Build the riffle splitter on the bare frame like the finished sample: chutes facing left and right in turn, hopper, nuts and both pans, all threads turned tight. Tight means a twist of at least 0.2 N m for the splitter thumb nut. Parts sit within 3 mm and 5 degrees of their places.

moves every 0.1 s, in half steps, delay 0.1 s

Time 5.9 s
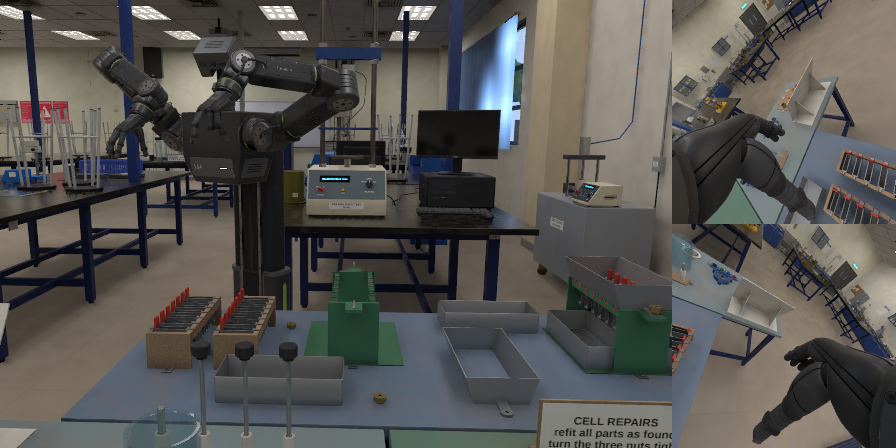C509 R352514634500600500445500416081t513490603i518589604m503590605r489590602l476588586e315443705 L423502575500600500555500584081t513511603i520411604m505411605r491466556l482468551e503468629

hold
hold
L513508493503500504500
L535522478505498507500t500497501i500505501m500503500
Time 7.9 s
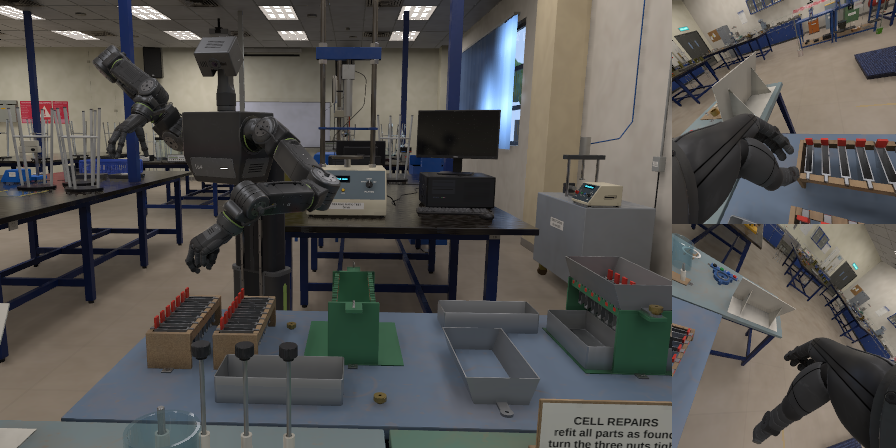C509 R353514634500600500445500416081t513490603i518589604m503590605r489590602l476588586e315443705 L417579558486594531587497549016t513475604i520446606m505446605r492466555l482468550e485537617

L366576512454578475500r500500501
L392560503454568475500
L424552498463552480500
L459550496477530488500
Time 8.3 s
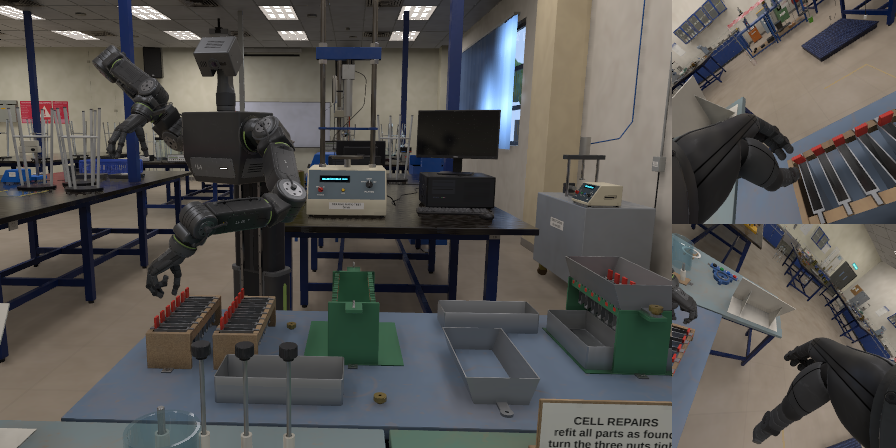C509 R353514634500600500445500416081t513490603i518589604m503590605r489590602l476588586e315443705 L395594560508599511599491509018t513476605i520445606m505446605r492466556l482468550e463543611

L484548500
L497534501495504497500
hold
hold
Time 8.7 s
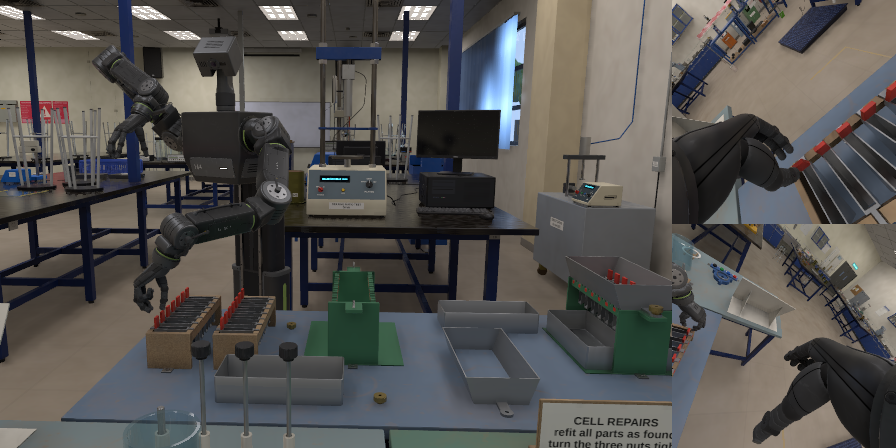C509 R353514634500600500445500416081t513490603i518589604m503590605r489590602l476588586e315443705 L390602558514599500599486496018t513476605i520445606m505446605r492466556l482468550e455545611

hold
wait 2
L500496504
hold
L500496504
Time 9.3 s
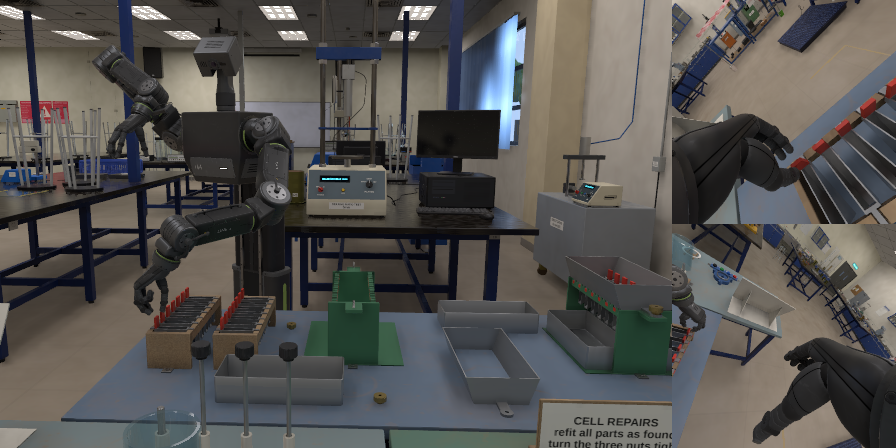C509 R353514634500600500445500416081t513490603i518589604m503590605r489590602l476588586e315443705 L390603558515599499599485496018t513476605i520445606m505446605r492466556l482468550e455545611

L500496504
hold
hold
L501514503501500503500
L499532502t500497500i500504500m500503500
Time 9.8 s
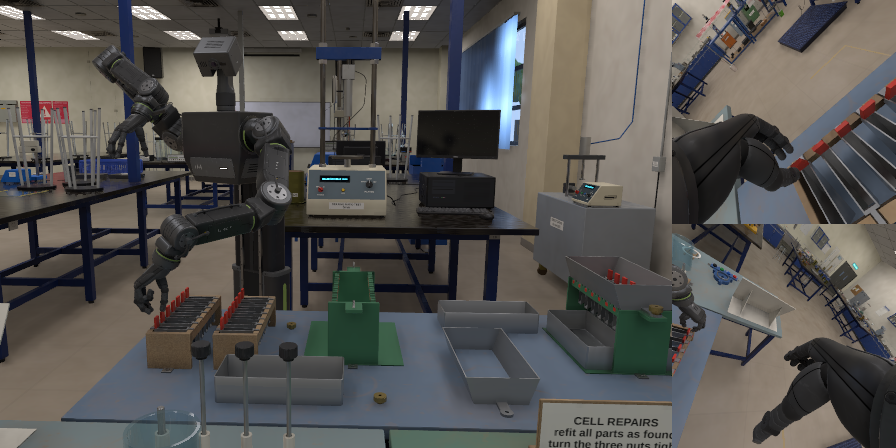C509 R353514634500600500445500416081t513490603i518589604m503590605r489590602l476588586e315443705 L390602559515599499599485496018t513476605i520445606m505446605r492466556l482468550e455545611

L498542504t500495500i500506500m500505500
L498540504t500495500i500506500m500505500
L500526504t500495500i500506500m500506500
L501512503500500500500t500495500i500506500m500506500
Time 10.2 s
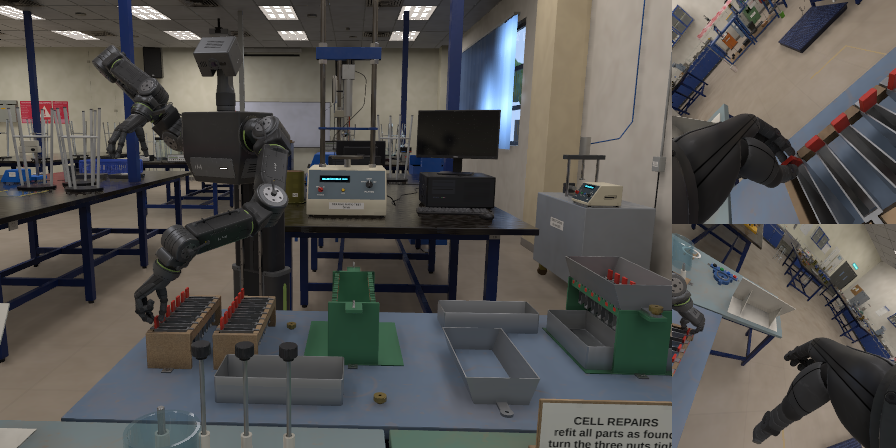C509 R353514634500600500445500416081t513490603i518589604m503590605r489590602l476588586e315443705 L390609559513599500599487496008t513471605i520451606m505451606r492466556l482468550e452546612

Lt500495500i500506500m500506500
Lt500497499i499503499m500501499
Lt501490496i498505497m500503497r500500498
L501496503t502484493i498507496m499506496l500500498
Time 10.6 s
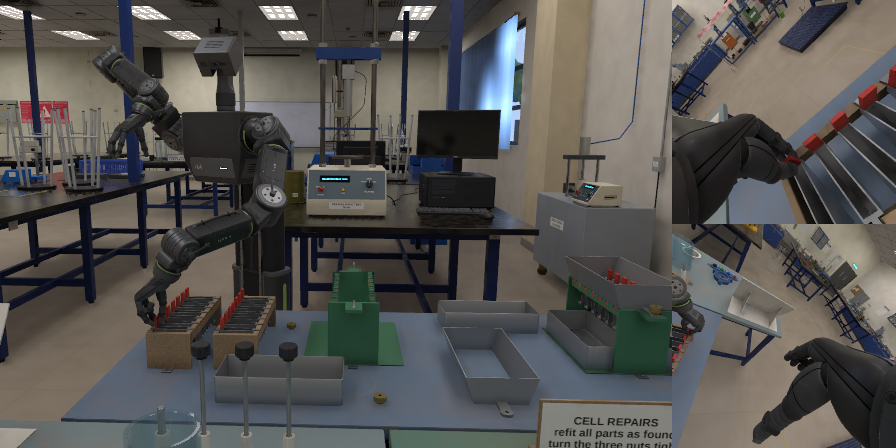C509 R353514634500600500445500416081t513490603i518589604m503590605r489590602l476588586e315443705 L390610559513599500599487496003t513470605i520455606m505454606r492466556l482468550e452547612

L501480503t502483493i498508496m499507496r500500497l501500498
L500454504l501500498
L500412504i498509497r500500498l501500498
L501376503500498500500r500500498
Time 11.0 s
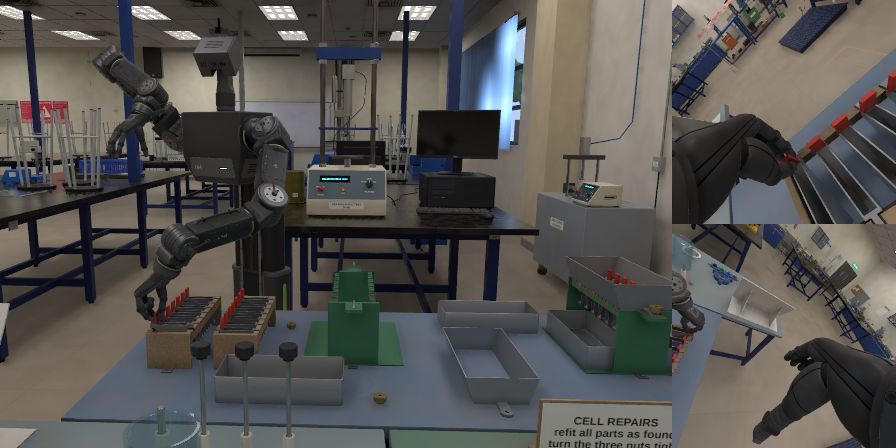C509 R353514634500600500445500416081t513490603i518589604m503590605r489590602l476588586e315443705 L390606559513599500599487496001t513468604i519454605m505454605r492467553l483467547e453546612

L512354499500492500500m500507497r500500498l500500498e549448472
L525354495500482500500e557444474
L561378488502458501500r500500498l500500498
L595408479502432501500
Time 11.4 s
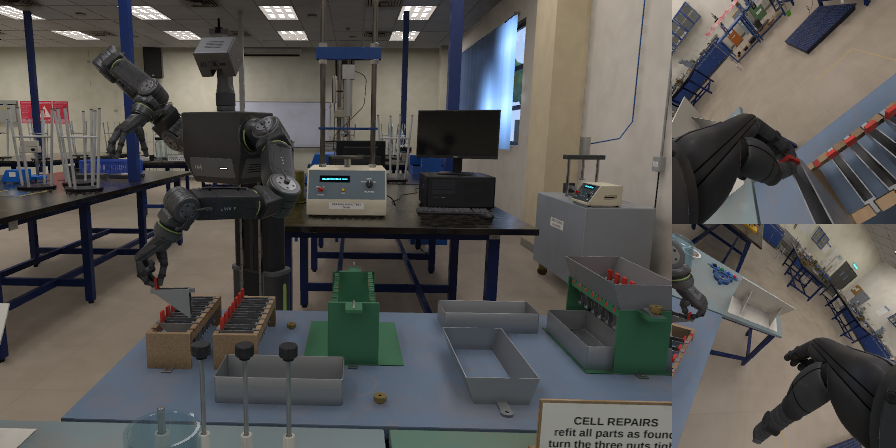C509 R353514634500600500445500416081t513490603i518589604m503590605r489590602l476588586e315443705 L393583558513599500599487503001t513469604i520455606m505454605r492467551l482467545e461539608

L630436474502408501500
L647452472500394500500r500499498l500499499
L656462475500388500500
L660466482500388500500
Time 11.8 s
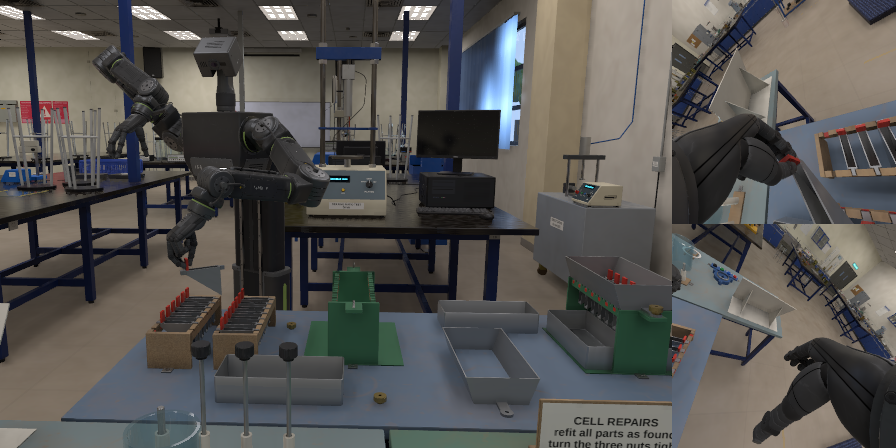C509 R353514634500600500445500416081t513490603i518589604m503590605r489590602l476588586e315443705 L414572553511599507584487553001t513469604i520455606m505454605r492466549l482467544e481533611

L660470486501388498500
L660472493503388499500
L662474499503386499500
L664476504500386500500
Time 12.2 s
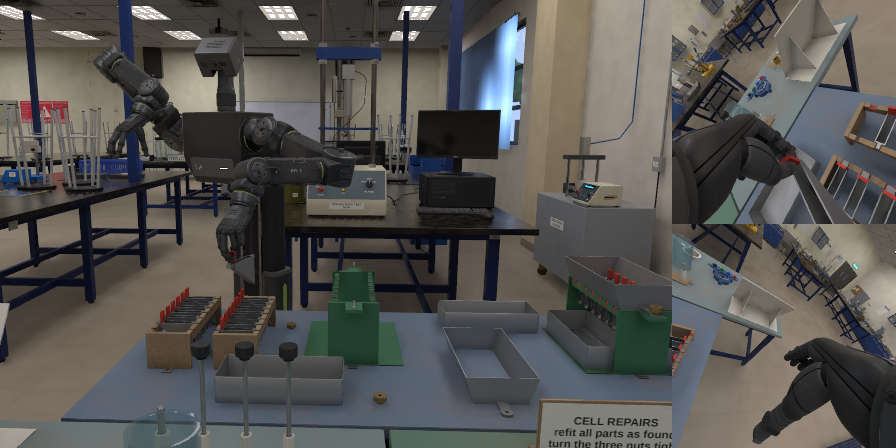C509 R353514634500600500445500416081t513490603i518589604m503590605r489590602l476588586e315444705 L442568551504599513534486593001t513469604i520455606m505454605r492466548l482466543e500521620

L667480510501386498500
L667482515501386498500
L669484520501386498500e515384526
L668486525501388498500
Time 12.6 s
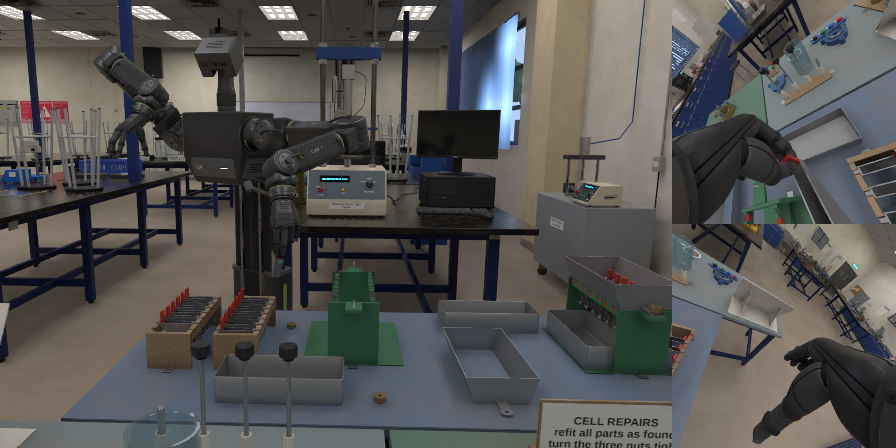C509 R353514634500600500445500416081t513490603i518589604m503590605r489590602l476588586e315444705 L469565552495599513469486594001t513469604i520455606m505454605r492466548l482466543e509498626

L669490532501388498500
L669494536501388498500
L669496541501390498500
L662498544501394498500
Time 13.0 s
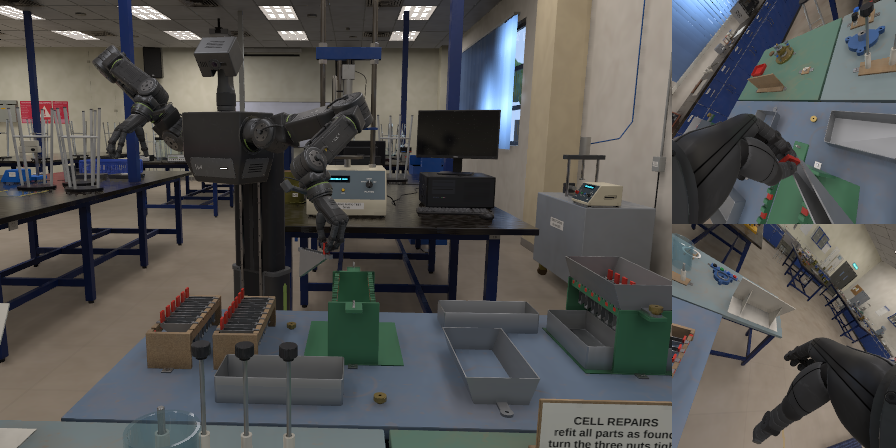C509 R353514634500600500445500416081t513490603i518589604m503590605r489590602l476588586e315443705 L497563557488599507418486556001t513469604i520455606m505454605r492466548l482466543e510484630

L639510541503410499500
L606524535503430499500
L565540523503456499500
L533546515501478498500
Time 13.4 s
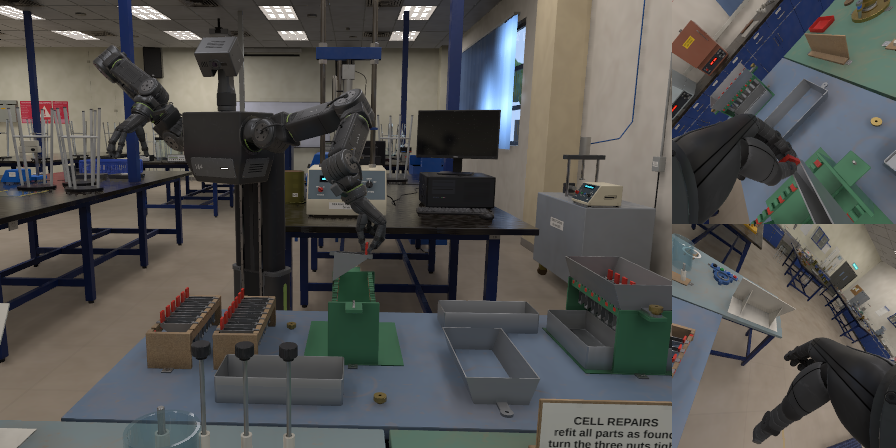C509 R353514634500600500445500416081t513490603i518589604m503590605r489590602l476588586e315443705 L520565563485599501402485510001t513469604i520455606m505454605r492466548l482466543e511482632

L511536508
hold
hold
hold
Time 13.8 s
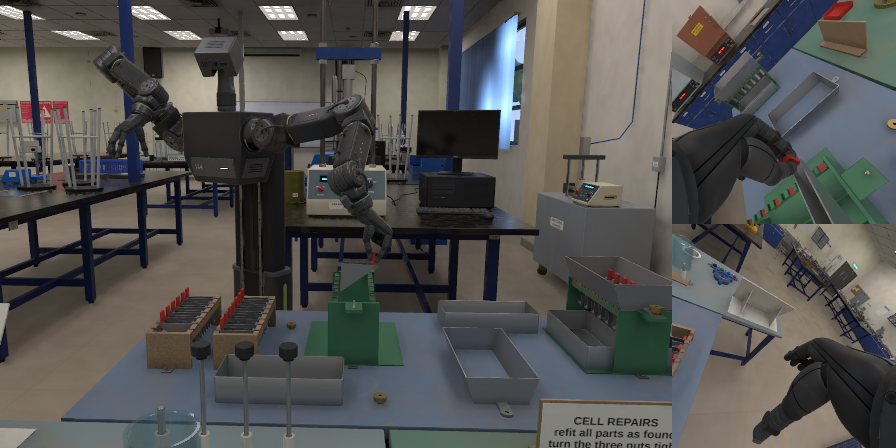C509 R353514634500600500445500416081t513490603i518589604m503590605r489590602l476588586e315444705 L522571563486599500401486504001t513469604i520455606m505454605r492466548l482466543e511486630

hold
hold
L497516501499498497500
L496538500498496495500
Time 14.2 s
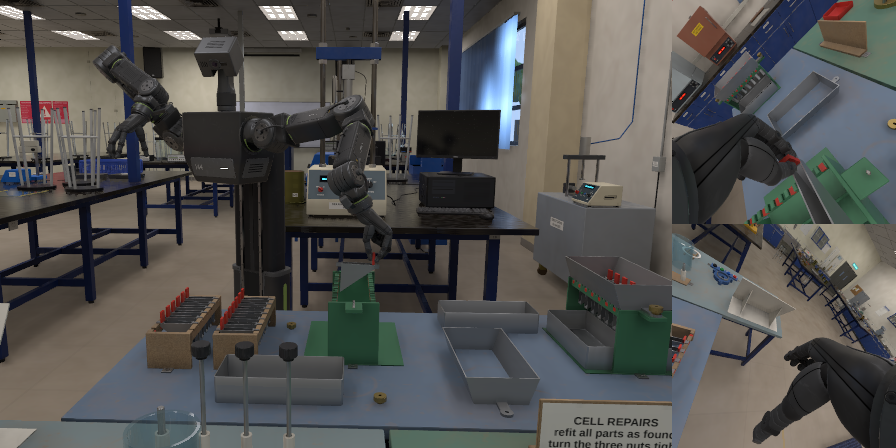C509 R353514634500600500445500416081t513490603i518589604m503590605r489590602l476588586e315443705 L522571564486599500401486504001t513469604i520455606m505454605r492466548l482466543e511486630

L491566495497494494500
L489582492497494496500
L487582491
L488570496498500499500
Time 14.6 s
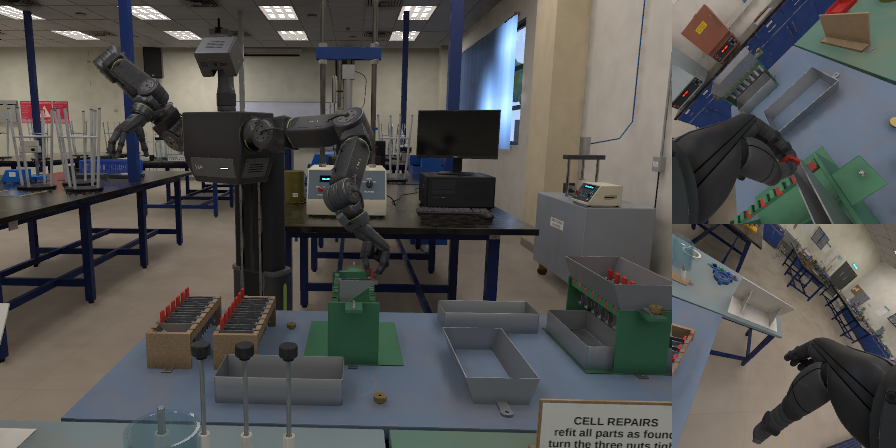C509 R353514634500600500445500416081t513490603i518589604m503590605r489590602l476588586e315444705 L521582562489599499401489501001t513469604i520455606m505454605r492466548l482466543e511494628

L491552500
L495536504t501488496i499507497m499505498r500499499l500499500
L498522504500502500500t500496499i500502499m500502499r500499500
Lt500501500i500499500m500499500r500501500l500501500
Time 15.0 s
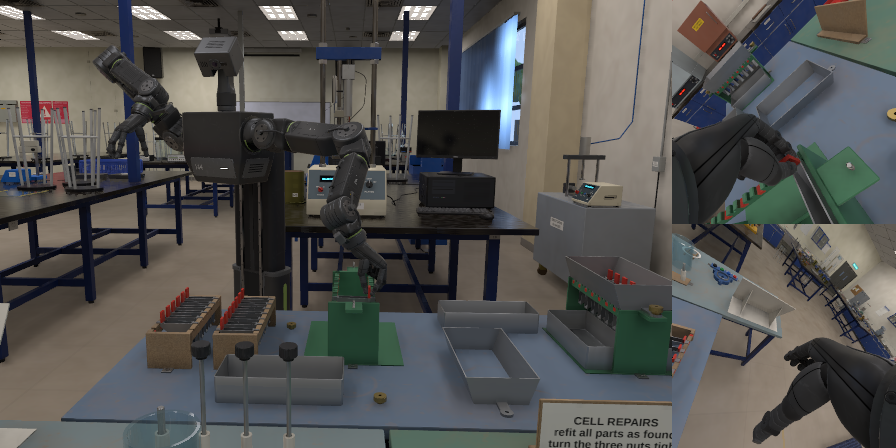C509 R353514634500600500445500416081t513490603i518589604m503590605r489590602l476588586e315443705 L520592561489599499401489501002t512469604i520455606m505454605r492465548l482466543e510504626

L499502502t500501500i500498500r500501500l500501500
Lt500501500i500498500m500498500
Lt500502500i499497500m500497500
Lt500505500i499493500m500494500r500500501l500500501
Lt500505500i500493500m500494500r500500503l500500503
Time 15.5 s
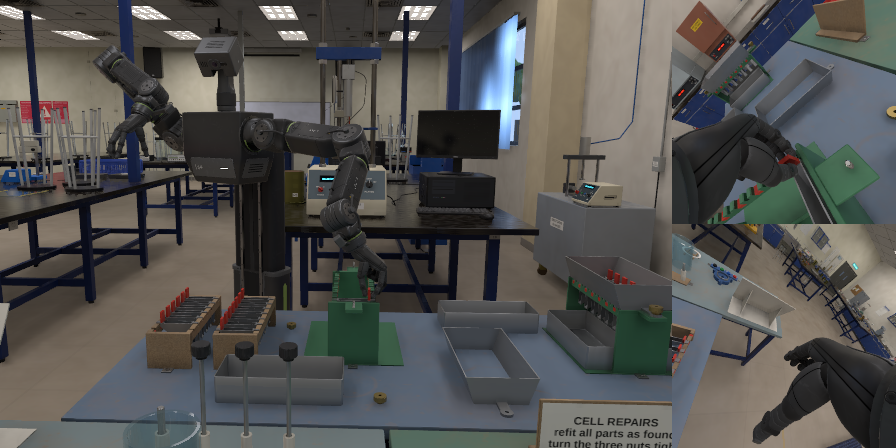C509 R353514634500600500445500416081t513490603i518589604m503590605r489590602l476588586e315443705 L520593561489599499401489502007t512471605i520452606m505452605r492466548l482467543e509506626

Lr500500506
Ll501500504
L500488504m500499500
L500468504r500500502l500500503
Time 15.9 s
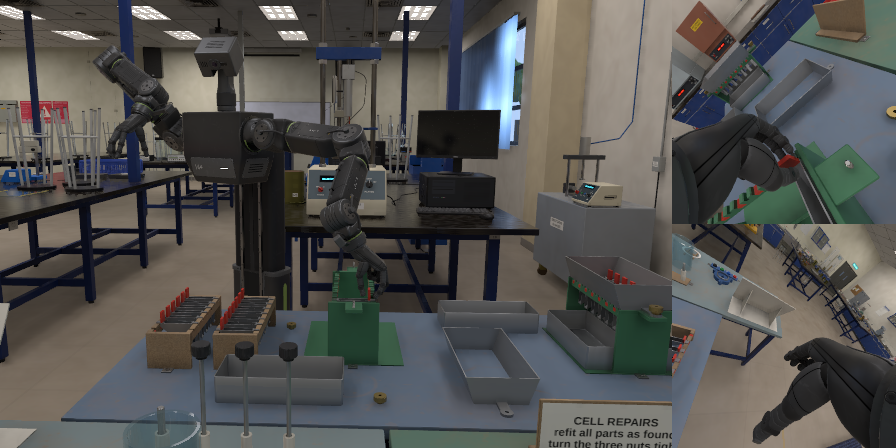C509 R353514634500600500445500416081t513490603i518589604m503590605r489590602l476588586e315443705 L520593561489599499401489502018t512476605i520445606m505446605r492466553l482467547e509506626

L495448502498506499500
L486432497498514499500
L463440489500534500500
L433460477502560501500
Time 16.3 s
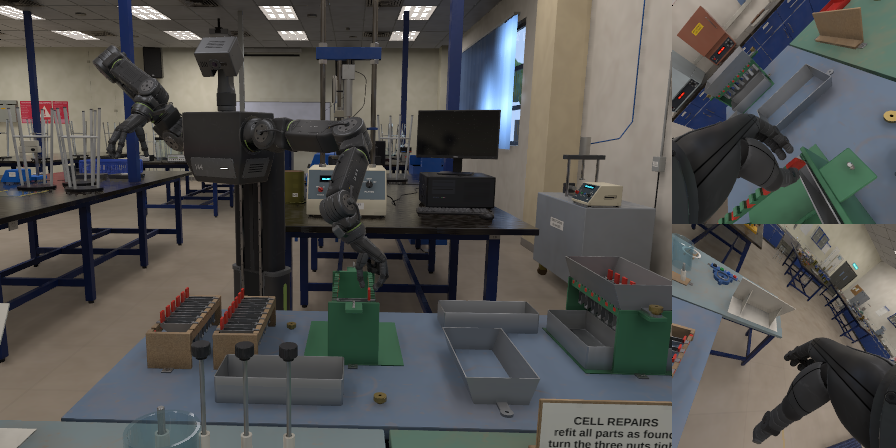C509 R353514634500600500445500416081t513490603i518589604m503590605r489590602l476588586e315443705 L519586561490599499401490505018t512476605i520445606m505446605r492466555l482467550e510500627

L406484468502586501500
L388498463502604501500
L380504465500612500500
L376506469500616500500
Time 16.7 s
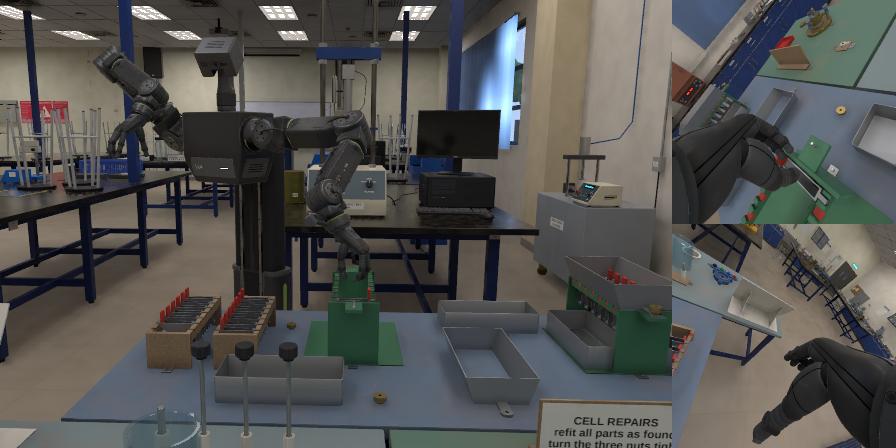C509 R353514634500600500445500416081t513490603i518589604m503590605r489590602l476588586e315443705 L506581556490599505412489546018t512476605i520445606m505446605r492466555l482467550e510497627

L376508477500616500500
L378510482501618503500
L380512487501618503500
L382514491502618501500
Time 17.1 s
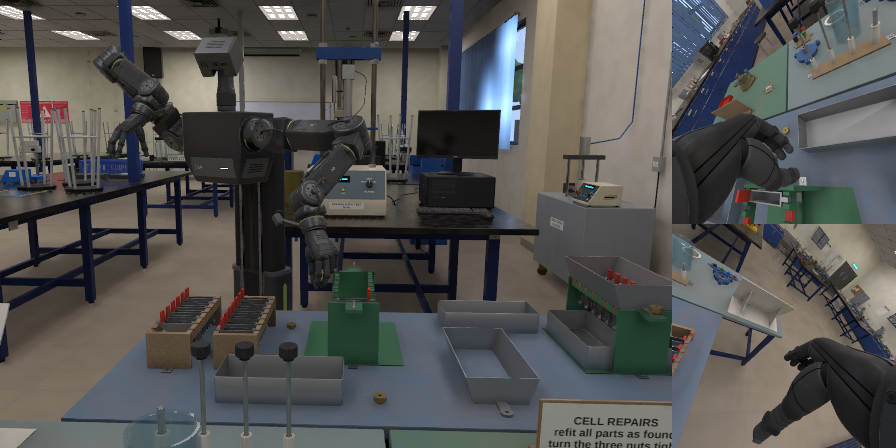C509 R353514634500600500445500416081t513490603i518589604m503590605r489590602l476588586e315443705 L485583551496599511460488591018t512476605i520445606m505446605r492466555l482467550e510500626

L382516496500616500500
L384520501499616502500
L384522508499618502500
L387524516499618502500
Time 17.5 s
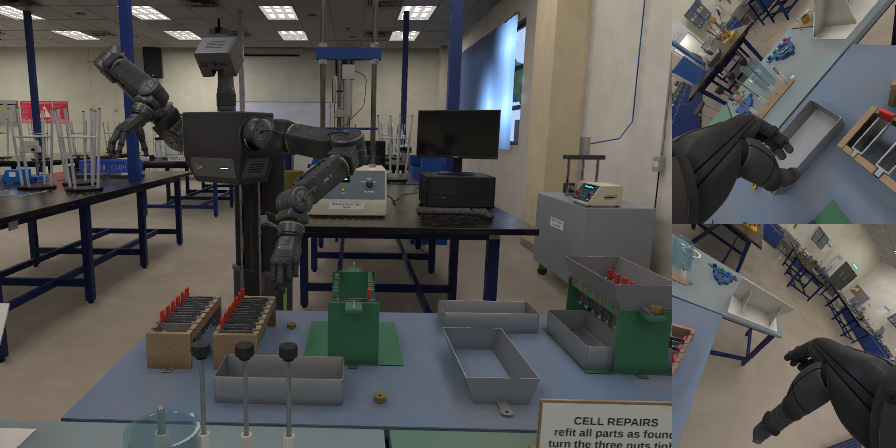C509 R353514634500600500445500416081t513490603i518589604m503590605r489590602l476588586e315443705 L465586549505599513527487595018t512476605i520445606m505446605r492466555l482467550e507510624

L388526522500618500500
L390528527500618500500
L393532531500616500500
L399534536500610500500
